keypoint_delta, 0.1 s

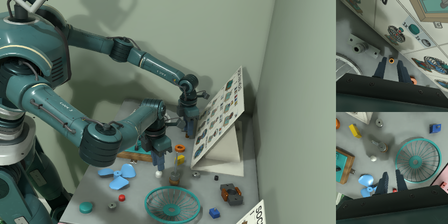R 30 770 1110, 14 99 9, 53 0 -85, 21. L 149 848 1477, 9 99 4, 34 1 -94, 30. Base. Camera 882, 4 46 89, 100 -8 0

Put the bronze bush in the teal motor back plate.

R500500500 L499515501501500500501500500 B500500500
